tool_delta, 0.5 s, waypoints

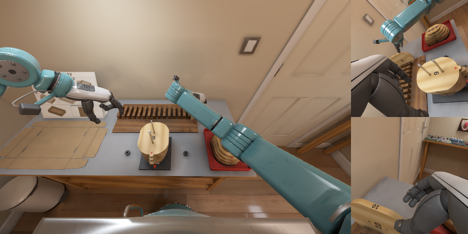R 108 433 492, 0 83 56, 100 0 0, 36, tips 15 21 125, 23 72 126, 6 72 125. L -234 309 277, 0 100 0, -87 0 -50, 43, tips 16 -7 125, 15 -87 126, 6 -43 74. Base. Head 0 49. Camera 621, 0 75 66, 100 0 0

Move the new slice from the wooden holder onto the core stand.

R500502554500500500494t500503500i500498499m500497500 L500500500t500500500i500500500m500500500 B500500500
